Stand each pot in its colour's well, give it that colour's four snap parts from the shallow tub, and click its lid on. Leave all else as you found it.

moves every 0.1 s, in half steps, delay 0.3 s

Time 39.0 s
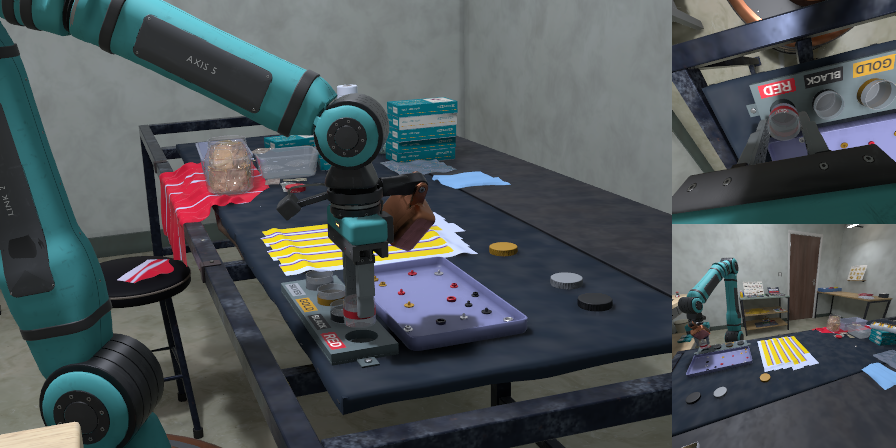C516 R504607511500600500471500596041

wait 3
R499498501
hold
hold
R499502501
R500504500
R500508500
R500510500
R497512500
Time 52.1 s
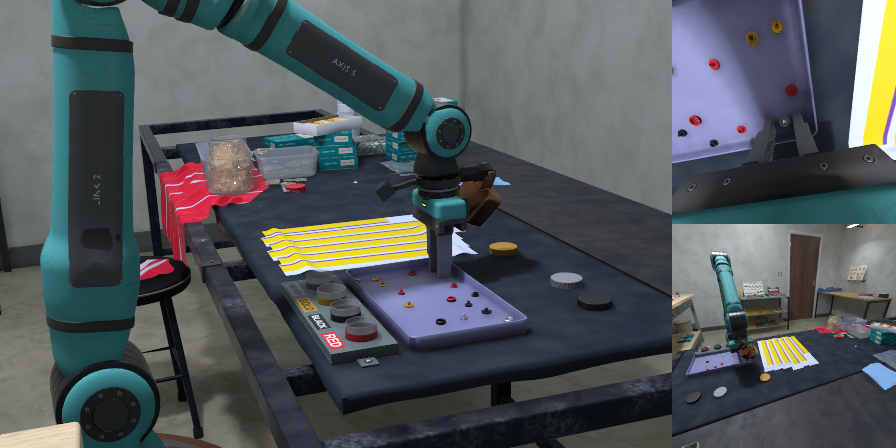C516 R536617577500600500471500596024

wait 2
R497476500
R493452498
R475424494
R451412483
R420420474
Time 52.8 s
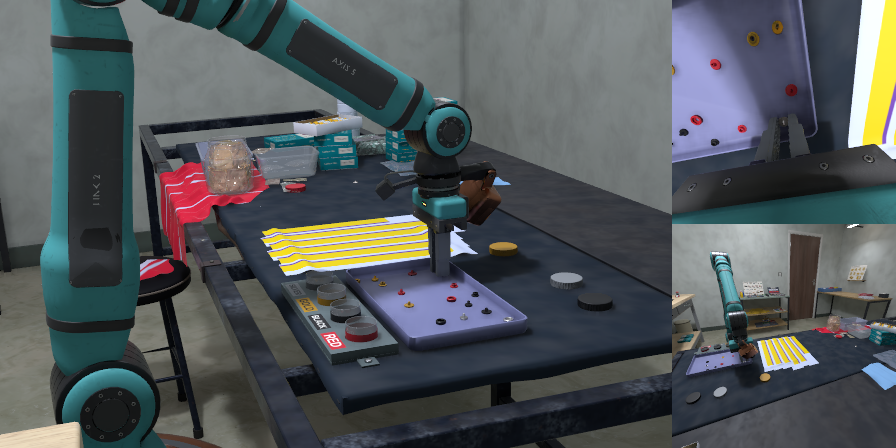C516 R536614577500600500471500596013

R395440465
R378466462
R371484458
R368496458
R368504458
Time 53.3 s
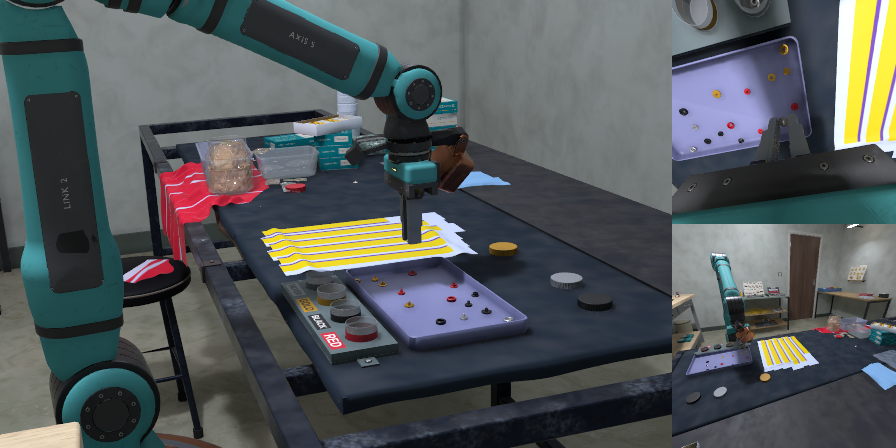C516 R520600572501600500471500596013

R373516461
R383530462
R416542473
R449548482
R479536493
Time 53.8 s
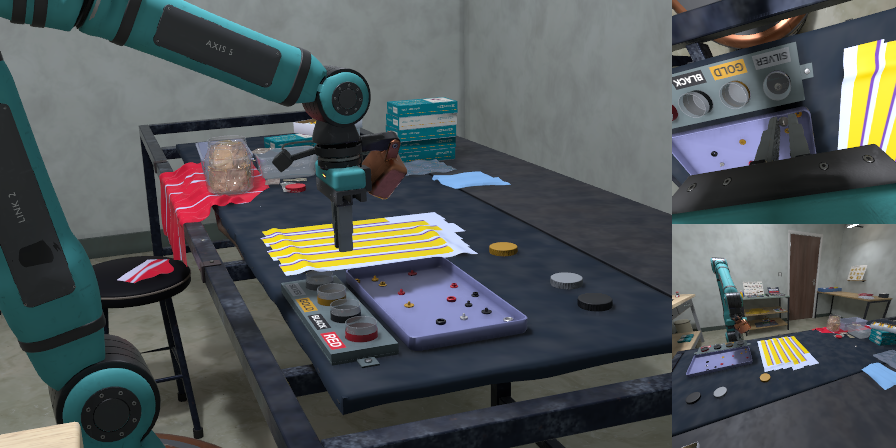C516 R494602563501600500471500596013

hold
R496504499
hold
hold
hold
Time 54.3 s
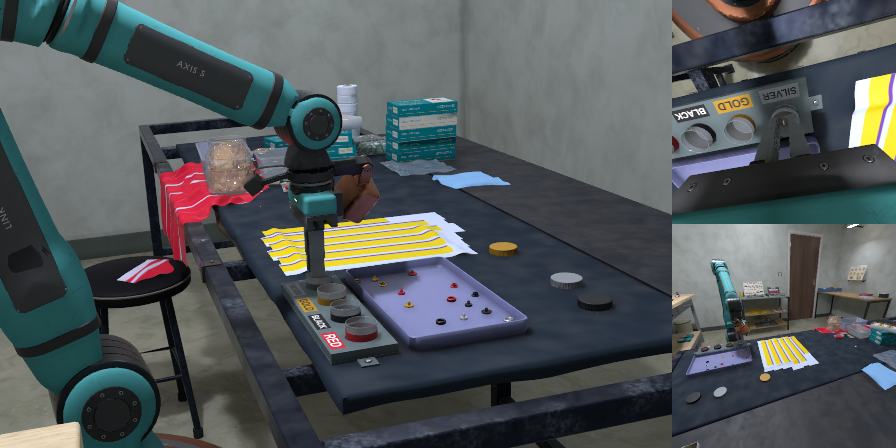C516 R487609561500600500471500596013

R500498500500500500513
hold
hold
hold
hold
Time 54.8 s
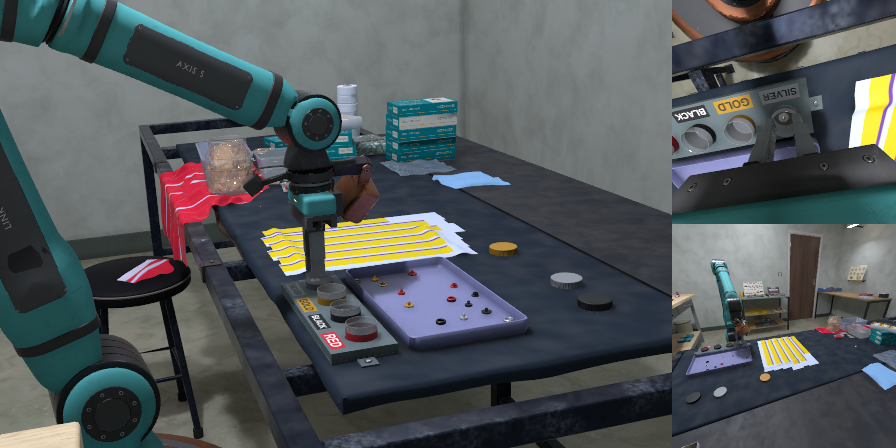C516 R487608561500600500471500596026

hold
hold
hold
hold
R504476496
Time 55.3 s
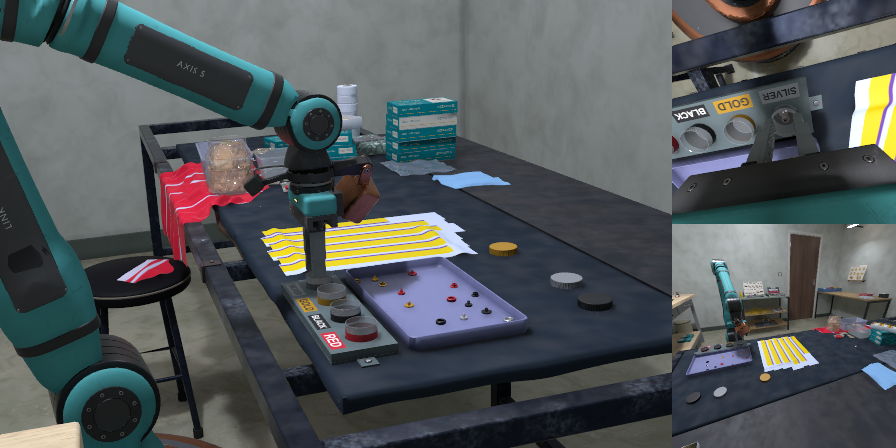C516 R487608561500600500471500596026

R516456488
R547446468
R580452448
R606468434
R619482427
R623492423
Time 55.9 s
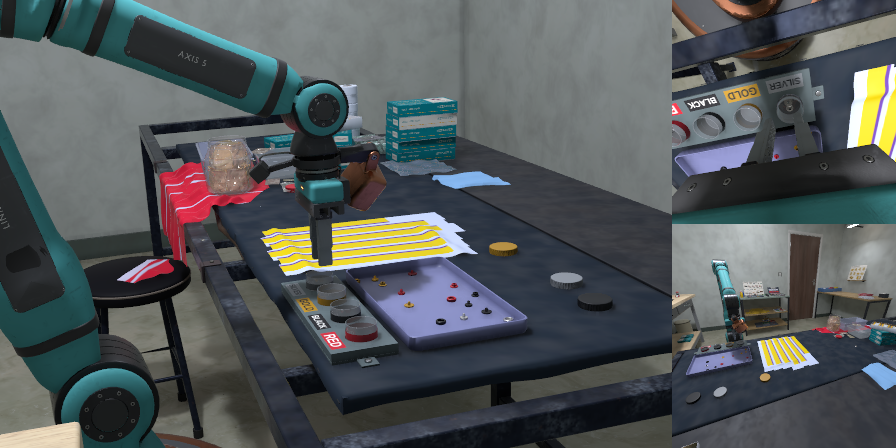C516 R494601557500600501471499596026

R625498422
R625502422
R625508422
R619524425
R607540430
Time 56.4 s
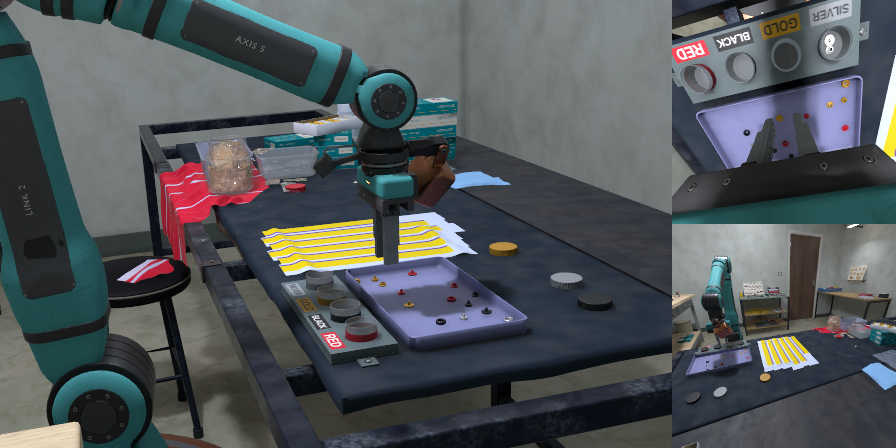C516 R519599542499600501471499596026

R577554451
R544558471
R517544489
hold
hold
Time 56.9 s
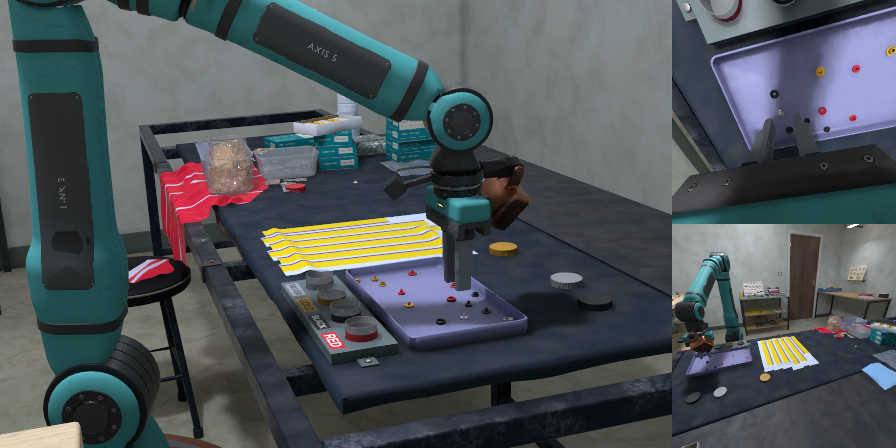C516 R539608530499600501471499596026

hold
hold
R499512501
R499524501
R497532500
R497530500
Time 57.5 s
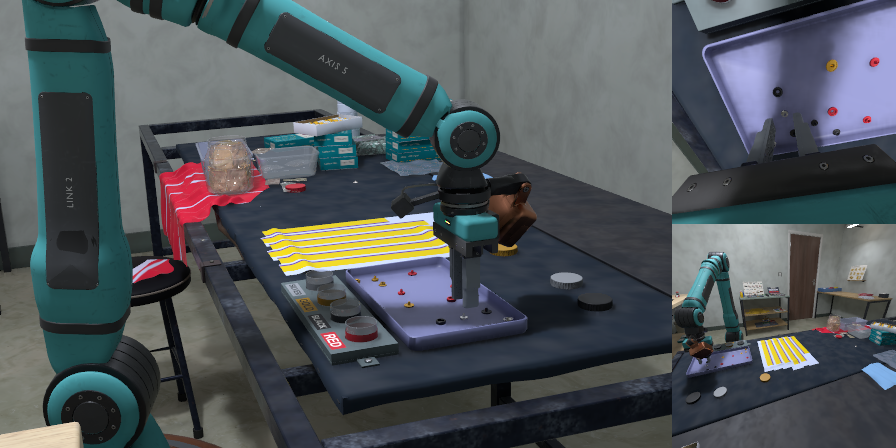C516 R540611529500600500471500596026

R497520500
hold
hold
hold
R497498500500500500474
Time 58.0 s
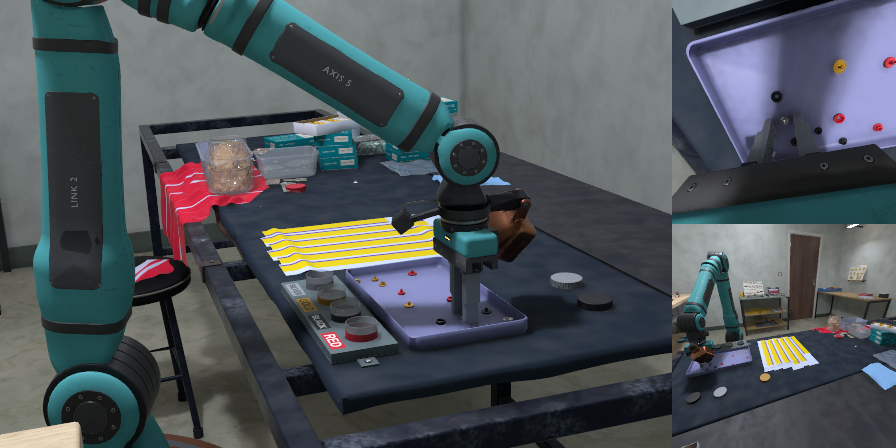C516 R540617529500600500471500596026

hold
hold
hold
hold
hold
R499476501
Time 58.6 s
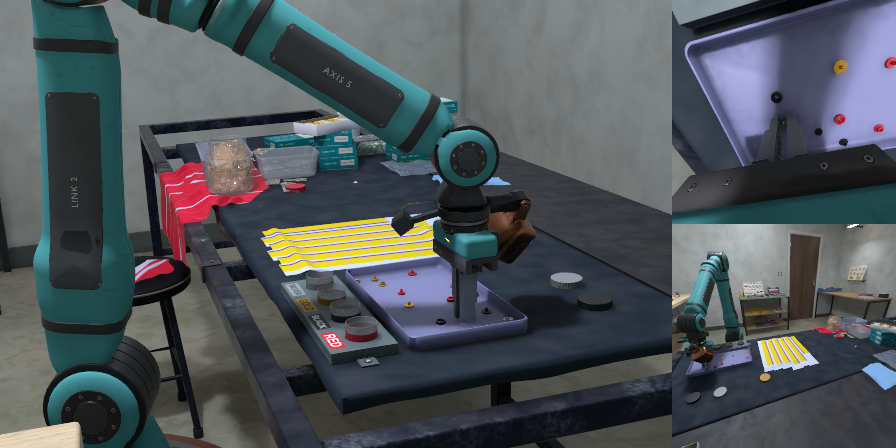C516 R540617529500600500471500596009

R496454504
R481426512
R460414525
R433420540
R410440553
R396464562
R390482567
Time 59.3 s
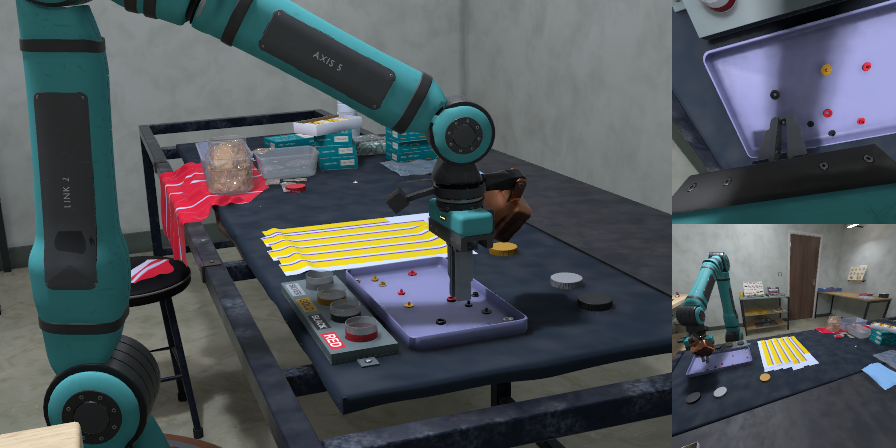C516 R536606532500600500471500596009

R388492569
R386496569
R386502569
R386506569
R391518566
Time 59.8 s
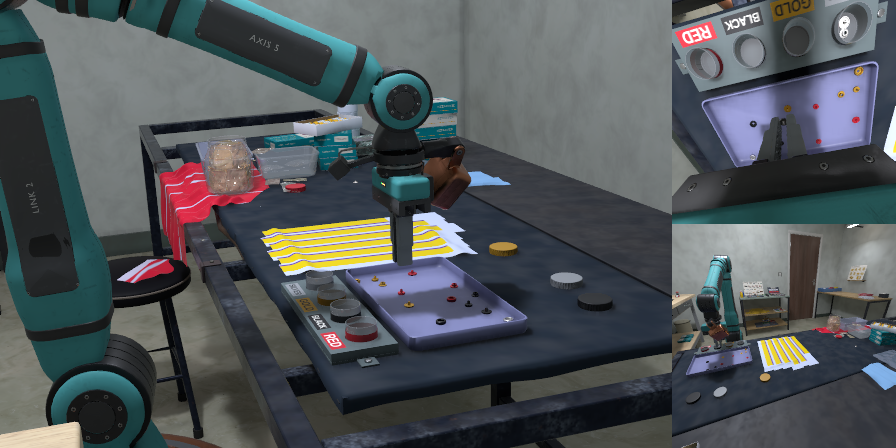C516 R515599544500600500471500596009

R401532559
R427544542
R457548525
R480536511
hold
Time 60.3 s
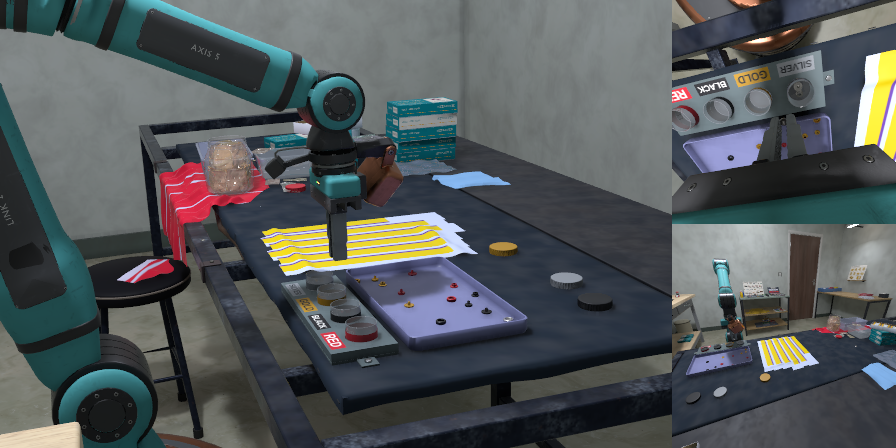C516 R493603558500600500471501596009

hold
hold
hold
R500498500500500500517
hold
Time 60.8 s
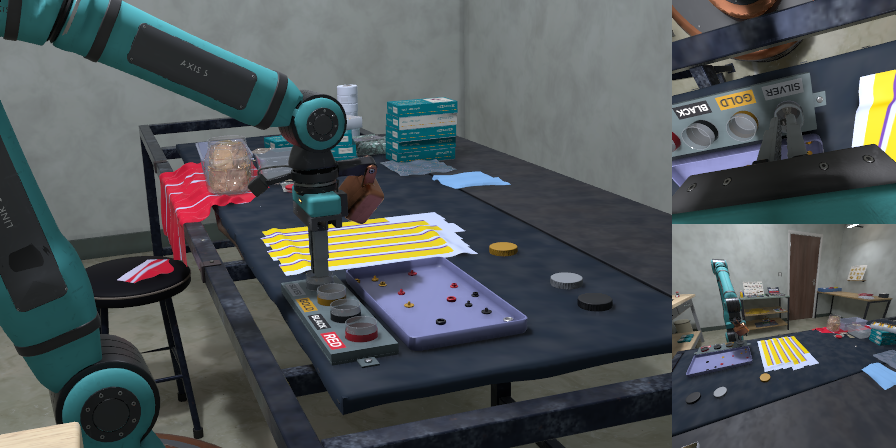C516 R489608560500600500471500596009

hold
hold
hold
hold
hold
hold
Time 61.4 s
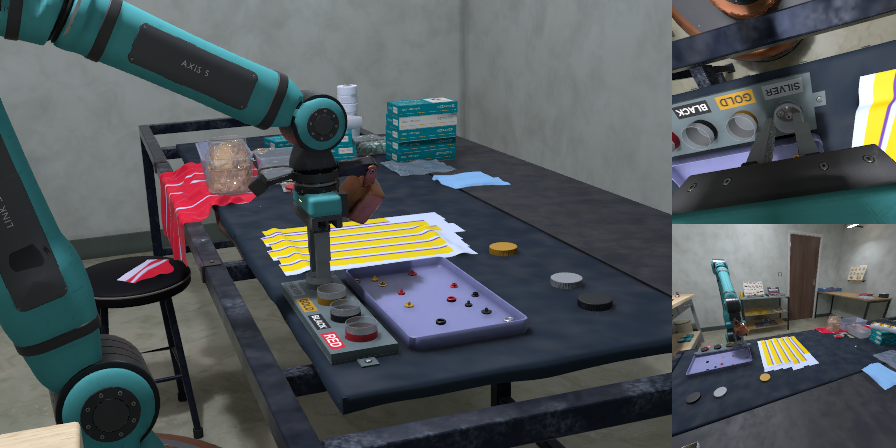C516 R489608560500600500471500596026

hold
hold
hold
hold
hold
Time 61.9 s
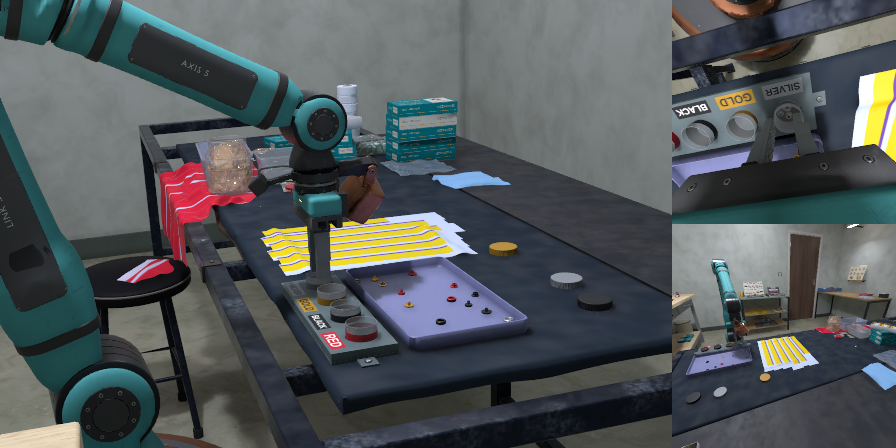C516 R489608560500600500471500596026

R504476496
R517456489
R549446470
R582454452
R609470437
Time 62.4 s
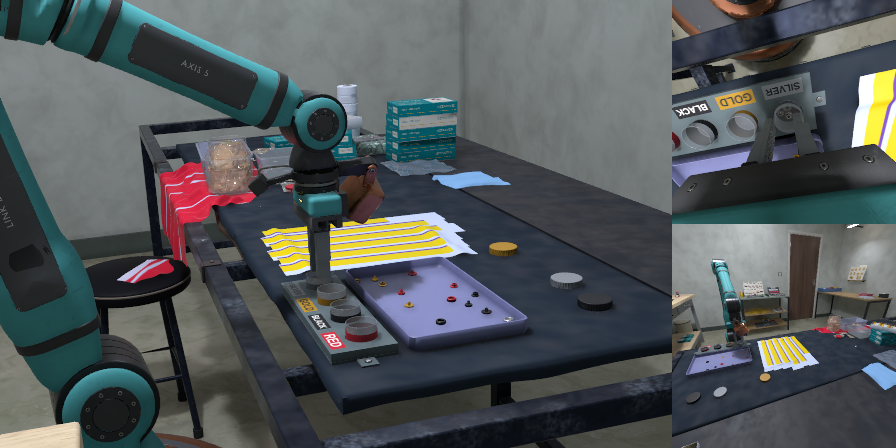C516 R490607560500600500471500596026

R622482430
R624492427
R626496426
R626498426
R627498425
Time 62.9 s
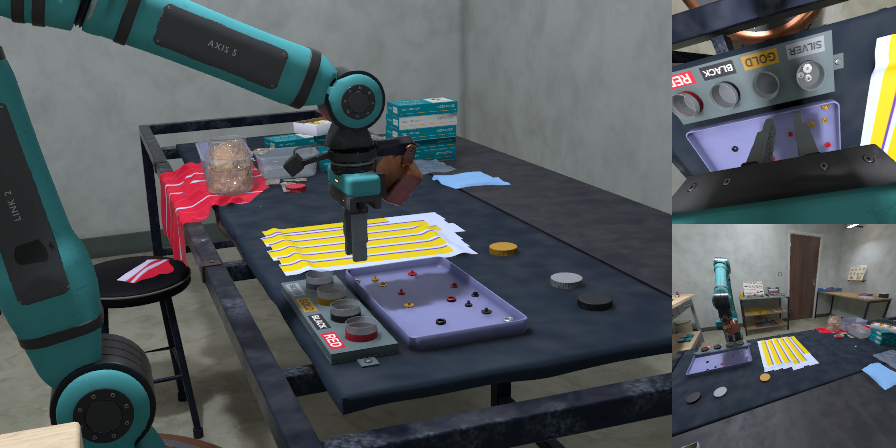C516 R508599549499600501471499596026

R627502425
R626508426
R620524432
R609540437
R579554455
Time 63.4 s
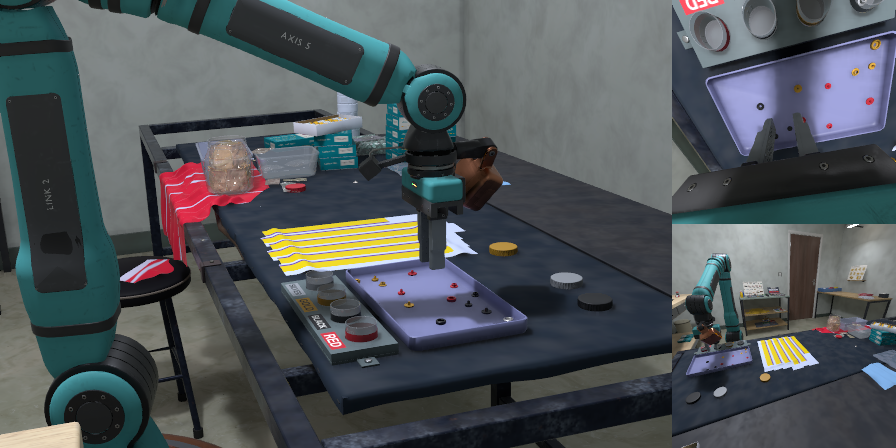C516 R535599534499600501471499596026

R544558474
R517542489
R503522497
hold
hold
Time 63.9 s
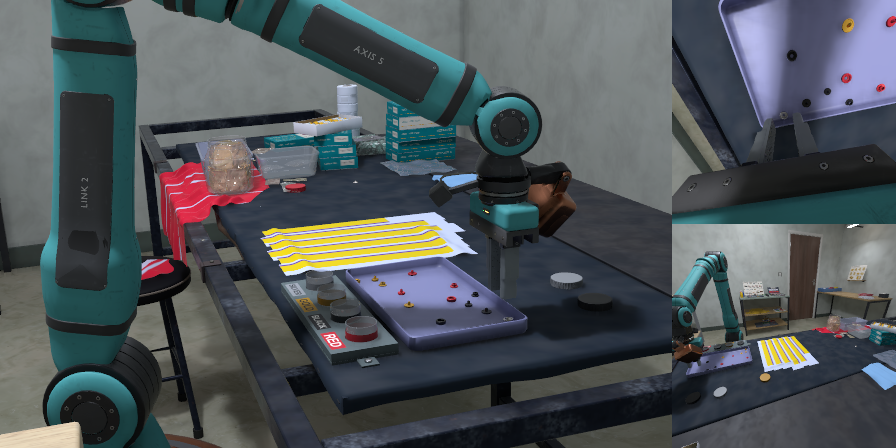C516 R553609524499600501471499596026

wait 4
R497496503
hold
hold
hold
R499510501
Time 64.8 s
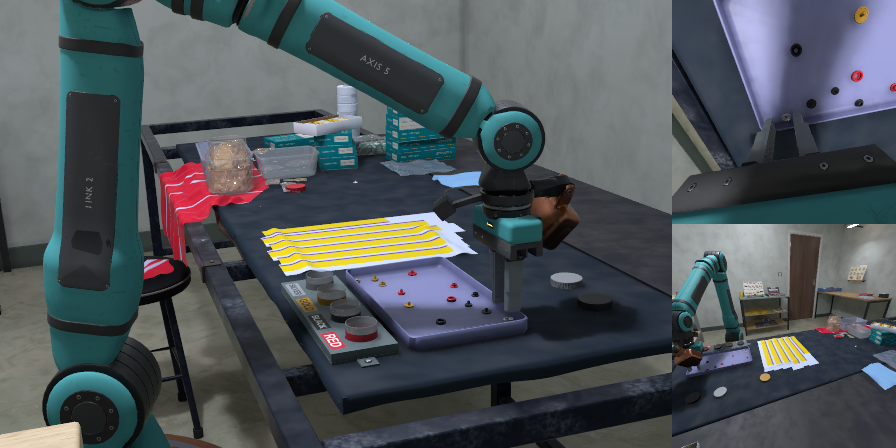C516 R553611524500600500471500596026

R499522501
R499530501
R499528501
R499518501
hold
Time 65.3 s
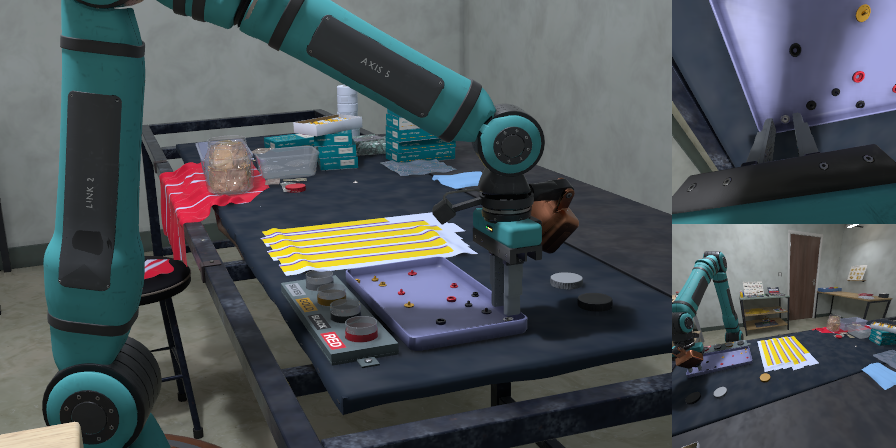C516 R553614525500600500471500596026

hold
hold
R497498500499500499474
hold
hold
hold
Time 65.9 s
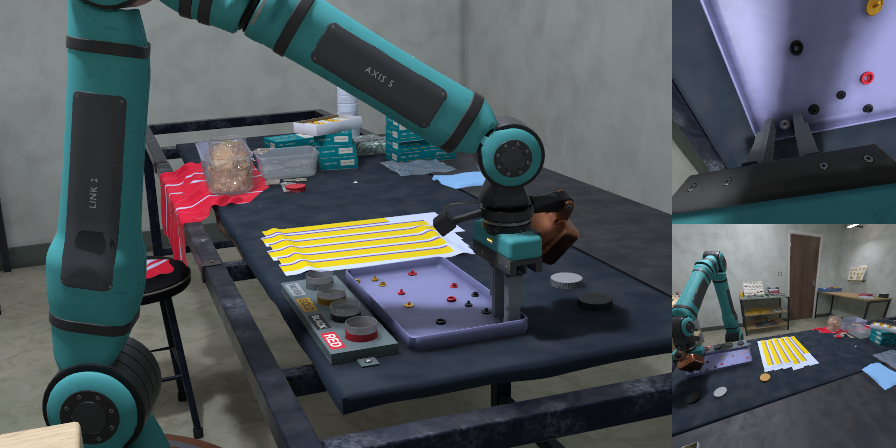C516 R553616525500600500471500596026

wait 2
R499474501
R493450504
R476424515
R450414529
R421424545
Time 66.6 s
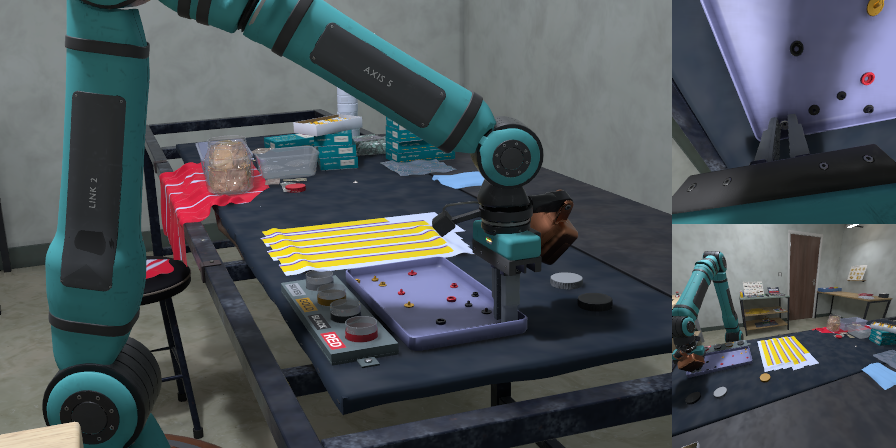C516 R553615525500600500471500596013

R398444559
R386468566
R380484568
R378494570
R376498570
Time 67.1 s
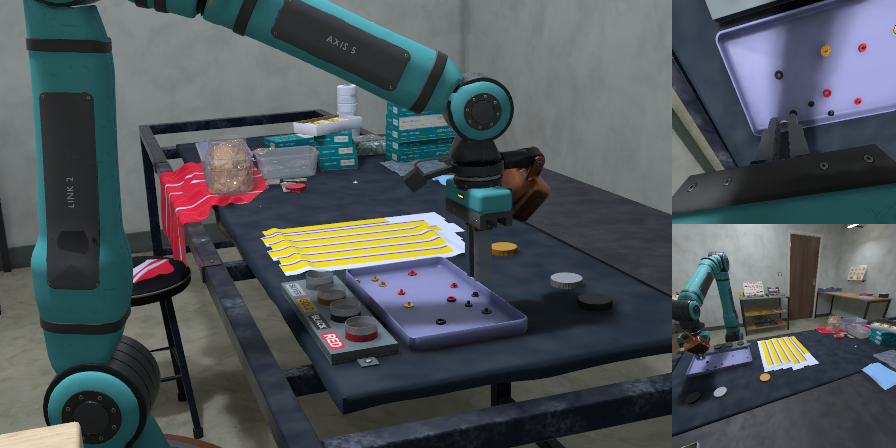C516 R540600532501600499471501596013

R377498571
R377498571
R378502570
R378506570
R383516566
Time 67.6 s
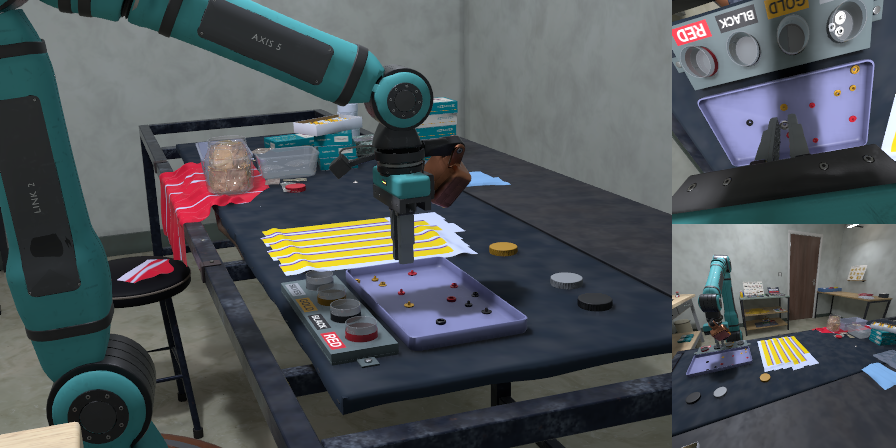C516 R515599547501600499471501596013

R391528560
R419544545
R449550527
R479538512
R493520504
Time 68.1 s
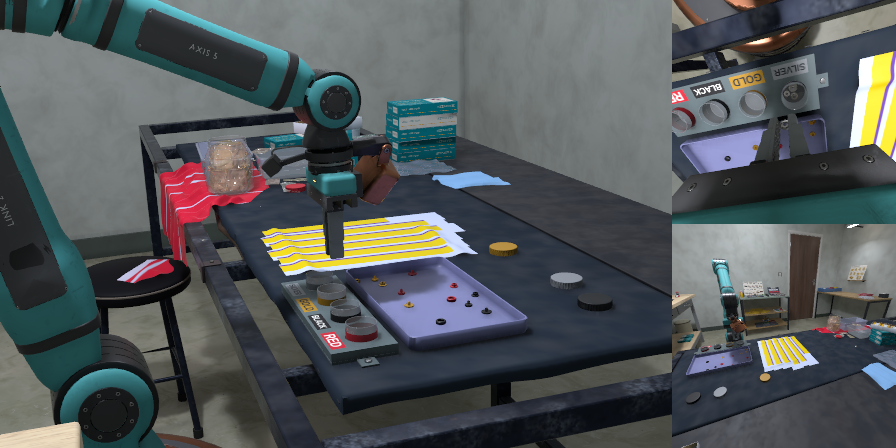C516 R491602560501600499471501596013

hold
R497500500
hold
hold
R499498499500500500513
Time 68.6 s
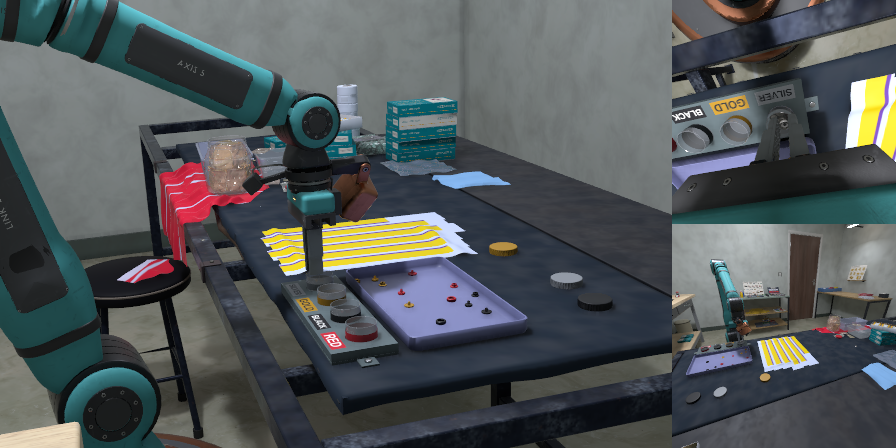C516 R487608562500600500471500596013

hold
hold
hold
hold
hold
hold
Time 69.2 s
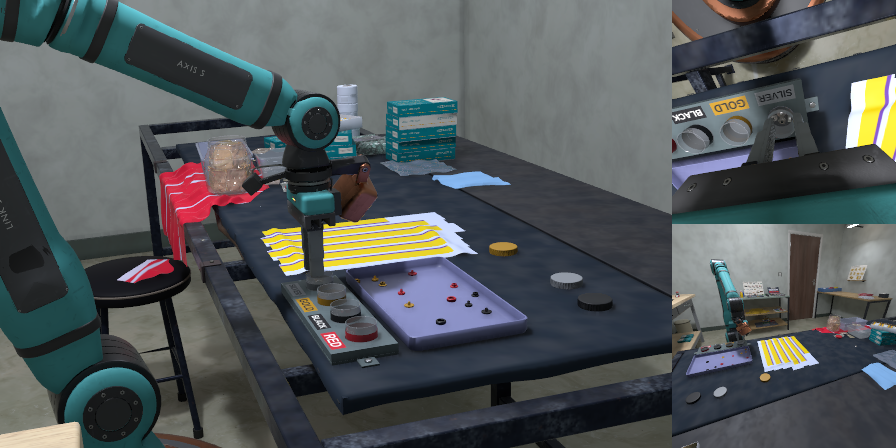C516 R487608562500600500471500596026

hold
hold
R499498499
hold
hold
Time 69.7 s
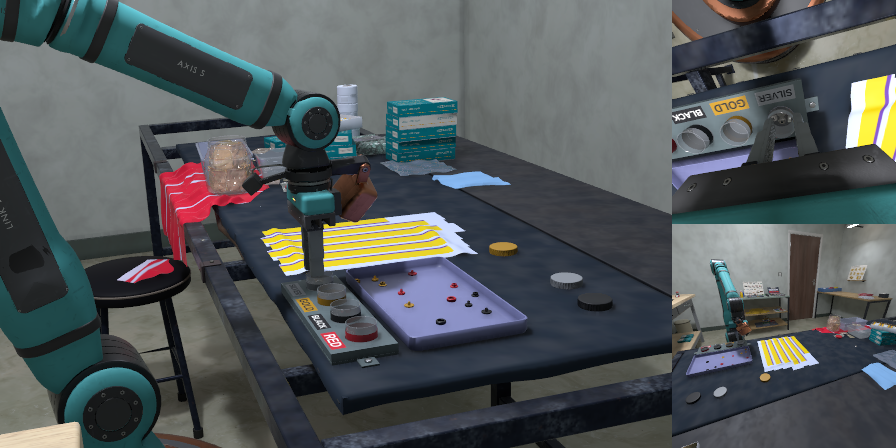C516 R487608562500600500471500596026

hold
hold
R499492499
R500484500500502500500
R501474501500514500500
R504468501500528500500
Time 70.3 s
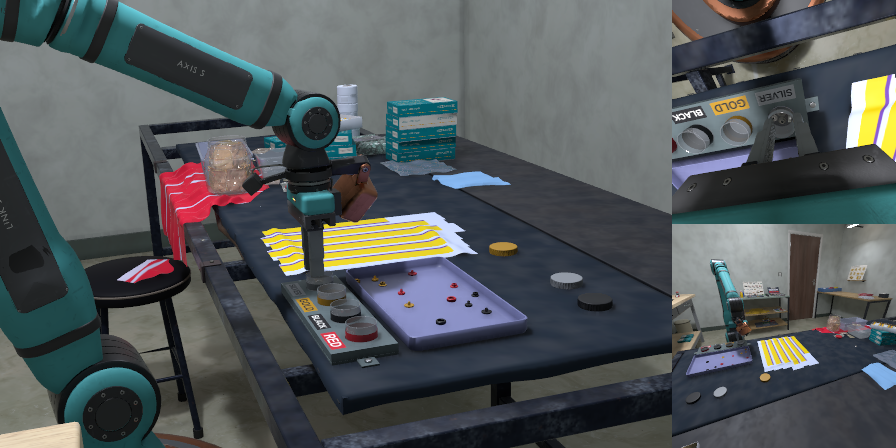C516 R487608562500600500471500596026

R514464506500540500500
R527464510501546499500
R538470516500548500500
R548478521500548500500
R552486522500548500500
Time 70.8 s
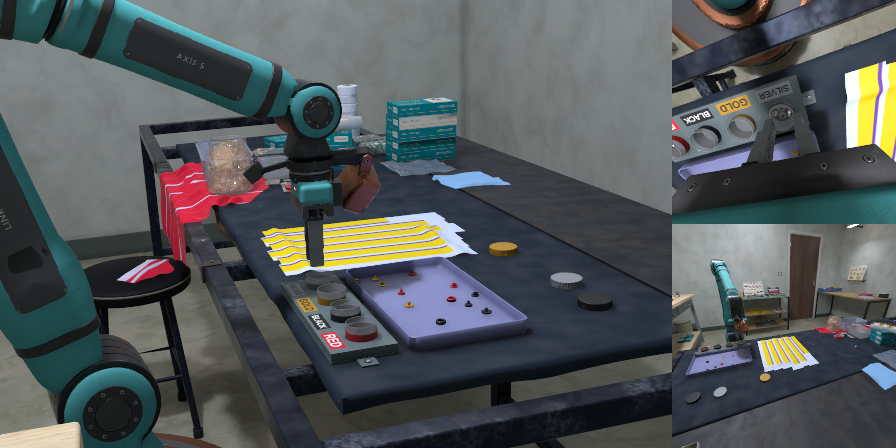C516 R488603563500600500486500599026

R556492524500550500500
R555498522500550500500
R555502522500550500500
R552512522500548500500
R549520522500548500500
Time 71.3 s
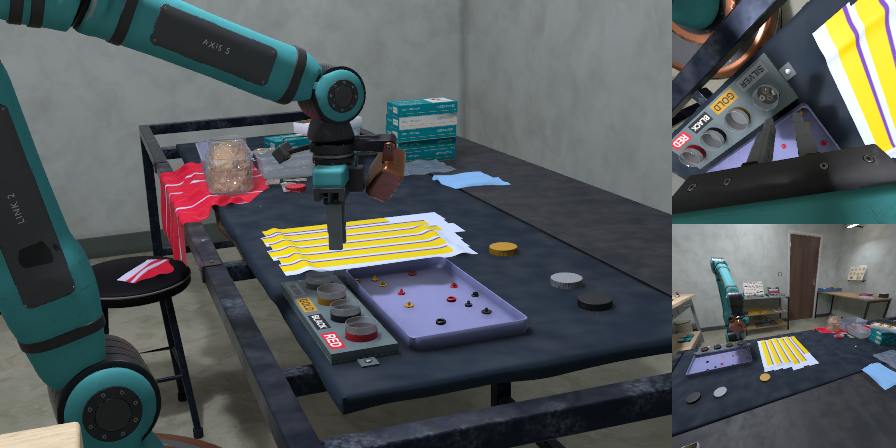C516 R498600567500600500522500598026

R541530519499548499500
R529536513500548497500
R518536507500546497500
R508534503501544499500
R503528500500534500500
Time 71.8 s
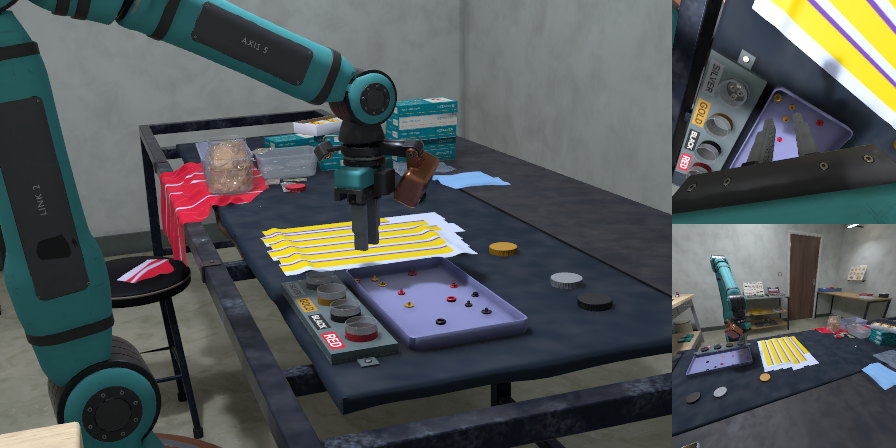C516 R509604572499600500554501584026

R500522500500522500500
R499512499
hold
R499500499
hold
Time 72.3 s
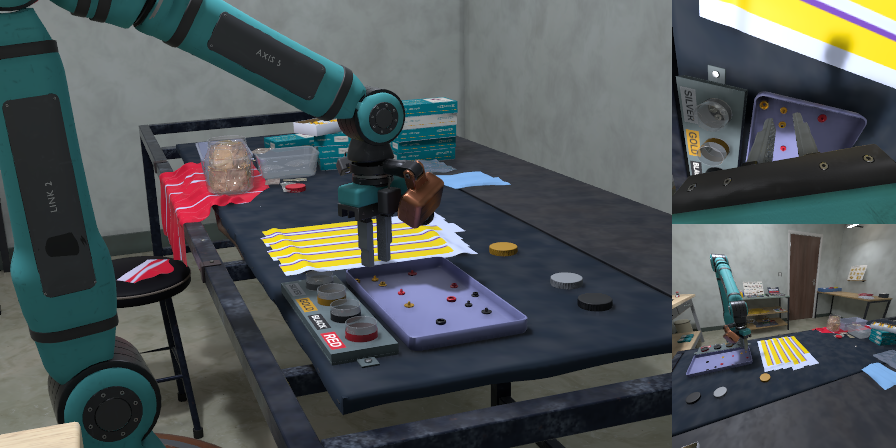C516 R511610573500600500574500567026

hold
R499512501
R497524500
R499532499
R499530499
R499520499
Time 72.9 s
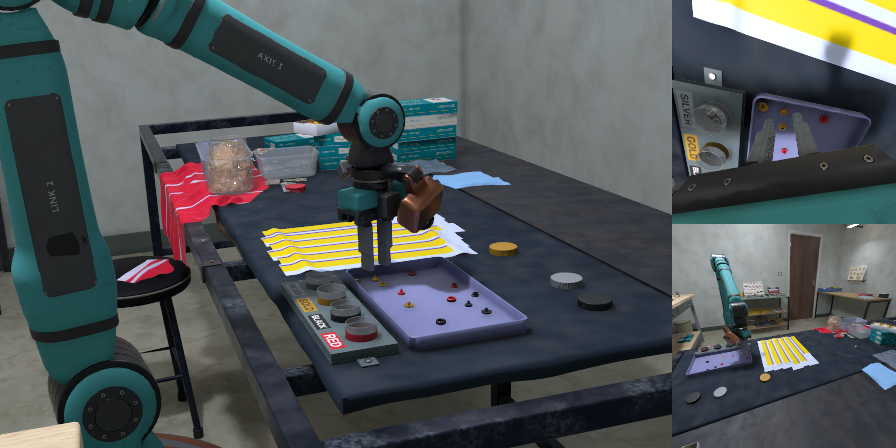C516 R511612573500600500574500567026

hold
hold
hold
R499498499500500500474
hold
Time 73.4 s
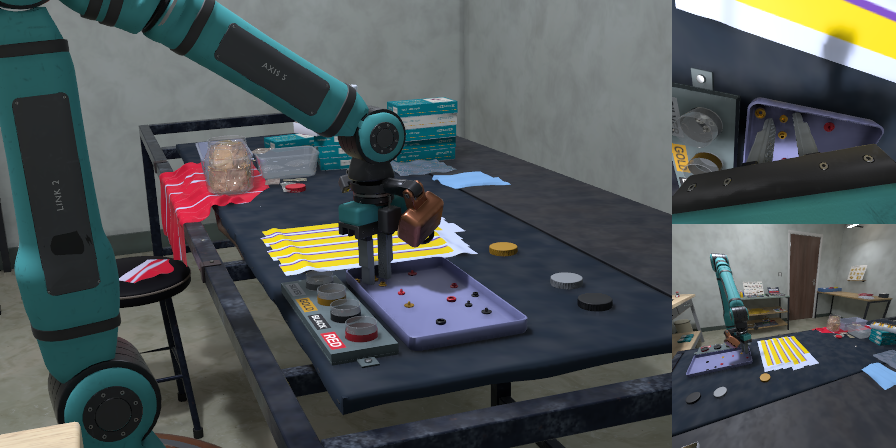C516 R511617573500600500574500567026

hold
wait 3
R497480500500494500500
R497458497500488500500
R492430489500476500500
R485414473500466500500
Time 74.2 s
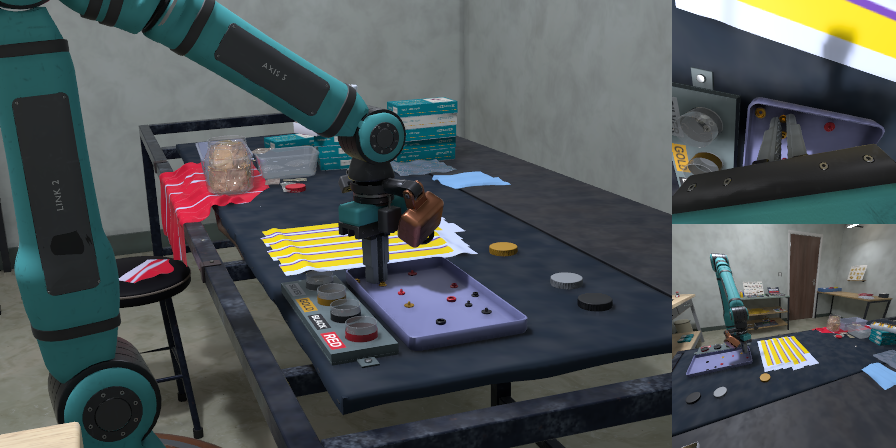C516 R511617572500600500574500567009

R470420448500458500500
R458436424500454500500
R448464406500452500500
R443486397500452500500
R445512400500452500500
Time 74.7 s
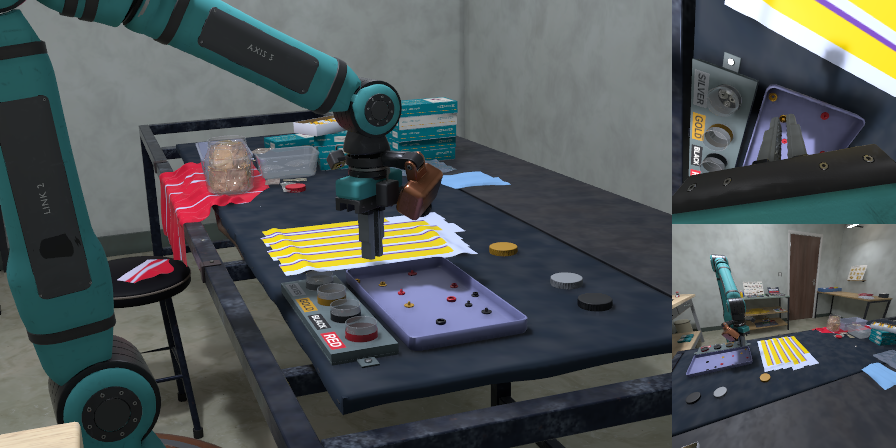C516 R508603567500600500559500581009

R451532411499454499500
R466546439497460500500
R481546466497470500500
R492532486499482501500
hold
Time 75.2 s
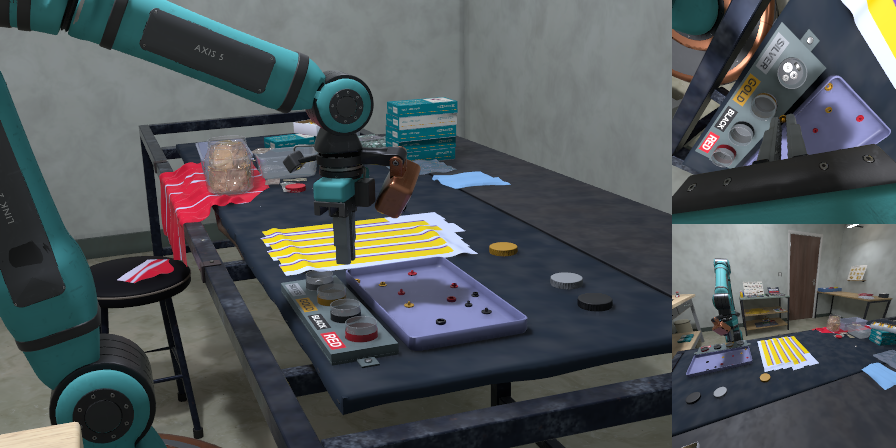C516 R498603548500600501528499596009

hold
R497500500
hold
hold
R500498500501500499517
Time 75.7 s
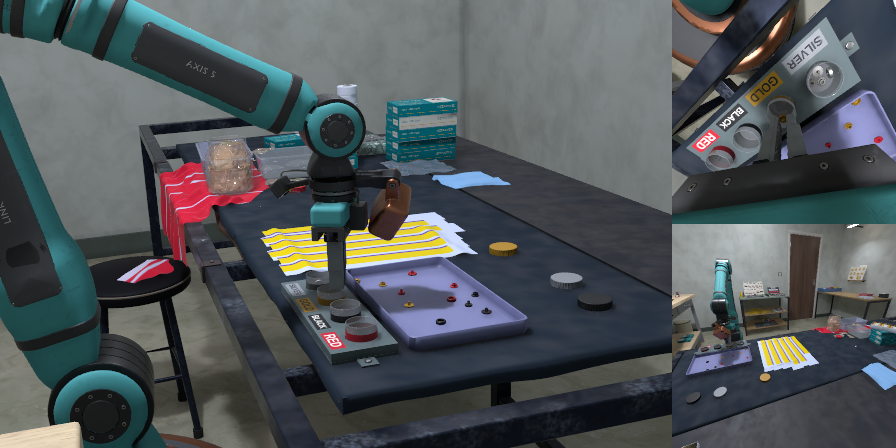C516 R496608545499600500518500598009

hold
hold
hold
hold
hold
hold
